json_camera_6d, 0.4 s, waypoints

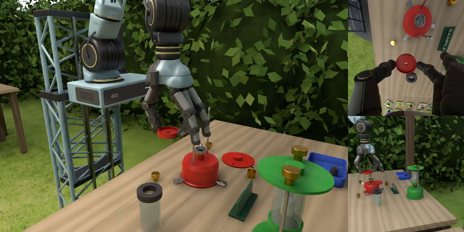R -14 28 645, 0 95 31, 85 16 -50, 52, tips 0 -38 176, 30 95 176, 0 37 178, -30 95 175. Camera 426, 0 -95 -31
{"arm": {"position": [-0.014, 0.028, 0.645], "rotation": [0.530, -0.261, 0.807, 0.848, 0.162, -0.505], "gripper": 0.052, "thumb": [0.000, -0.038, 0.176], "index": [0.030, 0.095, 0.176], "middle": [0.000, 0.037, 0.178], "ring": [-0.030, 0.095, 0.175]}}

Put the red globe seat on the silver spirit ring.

{"arm": {"position": [0.037, -0.056, 0.660], "rotation": [0.424, -0.281, 0.861, 0.906, 0.136, -0.402], "gripper": 0.038, "thumb": [0.000, -0.029, 0.174], "index": [0.030, 0.094, 0.176], "middle": [0.000, 0.022, 0.175], "ring": [-0.030, 0.095, 0.176]}}
